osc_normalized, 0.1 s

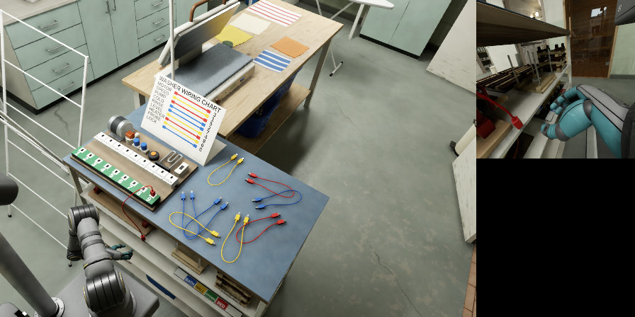R 310 220 716, 79 0 -62, 0 -100 0, 30, tips 13 18 104, 17 61 106, 3 61 106. Base. Camera -129 -443 2156, 62 29 -73, 53 -84 12

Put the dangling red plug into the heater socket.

[0.030, -0.001, -0.025, 0.040, 0.077, 0.070, 0.14, -0.001, -0.015, 0.006, 0.000, 0.018, 0.000, 0.000, 0.024, 0.000, 0.000, 0.000, 0.000]
